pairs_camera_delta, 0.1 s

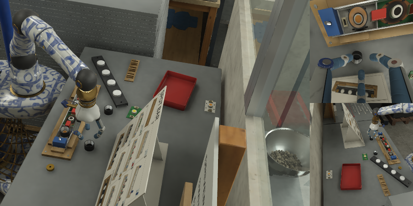R -251 113 1440, -9 76 65, 74 -39 55, 46, tips 0 -31 146, 27 15 147, -27 15 146. Base. Camera 1110, 10 -75 -65

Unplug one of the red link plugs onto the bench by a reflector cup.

position x=-8 y=-29 z=+19 rotation rx=-2.1 ry=+16.5 rz=+14.4 grip=+1 thumb thumb_x=+0 thumb_y=+1 thumb_z=+0 index index_x=+0 index_y=+0 index_z=+0 middle middle_x=+0 middle_y=+0 middle_z=+0 | base forward=+0 left=+0 turn_left=+0.0
